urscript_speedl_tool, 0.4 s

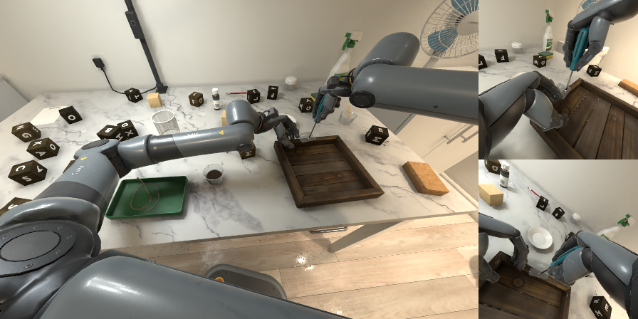R 264 306 446, -1 100 -2, -4 2 100, 2, tips 24 35 122, 25 62 126, 6 46 119, -14 43 56. L 184 376 408, 66 69 -29, -43 3 -90, 34, tips 17 -22 124, 26 -72 125, 6 -72 124, -15 -73 121. Base. Head 13 50. Camera 441, 0 76 65, 100 0 0

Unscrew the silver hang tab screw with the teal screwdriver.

speedl(in_tool([0.005, 0.004, -0.002, -0.02, 0.01, 2.00]), a=5) # right
rq_move(253) # right
set_thumb([0.000, 0.000, 0.000]) # right
set_index([0.000, 0.000, 0.000]) # right
set_middle([0.000, 0.000, 0.000]) # right
set_ring([0.000, 0.000, 0.000]) # right
speedl(in_tool([0.000, 0.000, 0.000, 0.00, 0.00, 0.00]), a=5) # left
rq_move(163) # left
set_thumb([0.000, 0.000, 0.000]) # left
set_index([0.000, 0.000, 0.000]) # left
set_middle([0.000, 0.000, 0.000]) # left
set_ring([0.000, 0.000, 0.000]) # left
set_base([0.000, 0.000, 0.000])
set_head([0.00, 0.00])
